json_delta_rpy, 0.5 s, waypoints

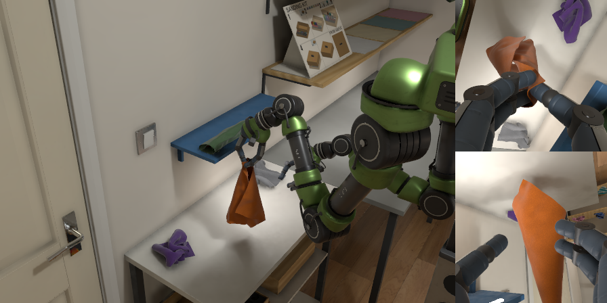R 504 -96 206, 32 70 -64, -91 42 0, 49, tips 0 -34 145, 12 33 146, -12 32 146. L 550 86 352, 19 11 -98, 90 37 21, 0, tips 0 7 146, 12 -3 147, -12 -5 148. Camera -189 1071 1093, 55 -67 -50, -76 -64 1

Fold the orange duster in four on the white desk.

{"right": {"position": {"x": -0.2, "y": 0.0, "z": 0.1}, "thumb": {"thumb_x": 0.0, "thumb_y": 0.5, "thumb_z": 0.0}, "index": {"index_x": 0.0, "index_y": -0.6, "index_z": 0.0}, "middle": {"middle_x": 0.0, "middle_y": -0.5, "middle_z": 0.0}}, "left": {"position": {"x": 2.6, "y": 8.3, "z": 7.9}, "rotation": {"roll": 20.6, "pitch": 5.7, "yaw": 7.8}, "thumb": {"thumb_x": 0.0, "thumb_y": -14.2, "thumb_z": -6.7}, "index": {"index_x": 0.0, "index_y": 10.2, "index_z": -4.7}, "middle": {"middle_x": 0.0, "middle_y": 11.4, "middle_z": -5.0}}}
